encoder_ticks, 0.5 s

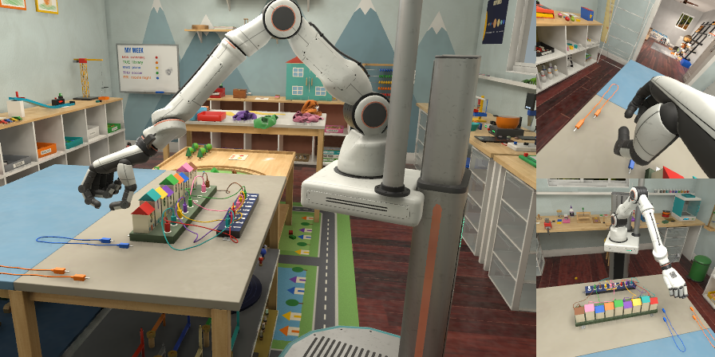R joints -33 40 98 -52 -8 74, 635 464 906, -1 30 -95, 91 39 12, 9, tips 24 45 155, 25 89 157, 9 61 105, -14 57 94, -31 55 85. Torso joints 576. Base. Camera -274 1303 1338, 43 -86 -28, -89 -45 2
1667,2503,3164,1452,1952,2889,9,24,45,155,25,89,157,9,61,105,-14,57,94,-31,55,85,576,0,0,2048

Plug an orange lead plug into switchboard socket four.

1641,2616,3027,1226,1838,2832,9,24,45,155,25,88,156,9,61,106,-14,57,94,-30,55,85,576,0,0,2048
